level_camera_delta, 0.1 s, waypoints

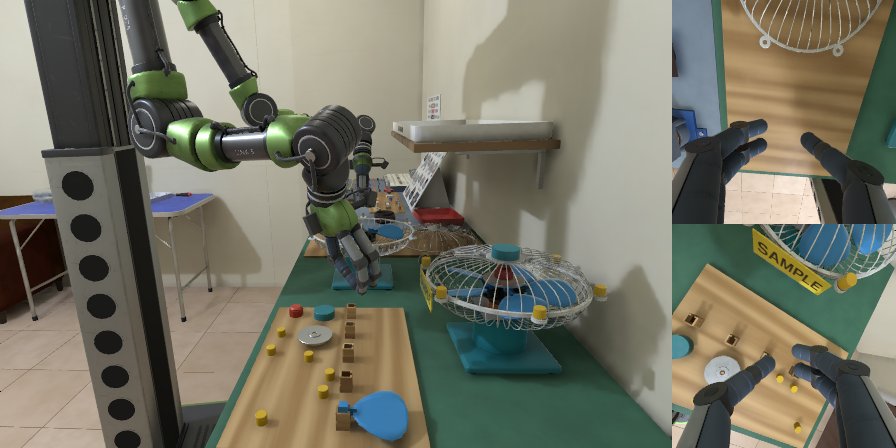R 29 255 603, 34 94 -7, 50 -25 -83, 18, tips 0 -18 145, 12 17 147, -12 17 147. L 80 264 1302, 0 100 -1, -7 -1 -100, 36, tips 0 27 146, 12 -26 146, -12 -26 147. Base. Camera 407, -1 25 97, 100 3 0

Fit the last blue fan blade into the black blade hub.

R494512447498496499499t500501500i500499500m500500500 L500500500500500500501t500500499i500501500m500500500 B500500500
